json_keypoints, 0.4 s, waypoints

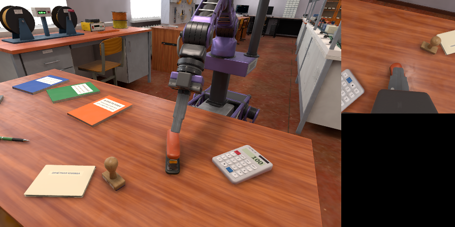R 813 183 121, 54 12 -83, 22 -97 0, 0. Camera 1173 395 399, -73 -47 -49, -56 83 4
{"arm": {"points": [748.7, 168.6, 221.0, 810.9, 192.9, 120.8, 815.4, 173.4, 120.8]}}

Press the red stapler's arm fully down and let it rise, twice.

{"arm": {"points": [757.7, 171.3, 202.8, 819.9, 195.6, 102.6, 824.4, 176.1, 102.6]}}
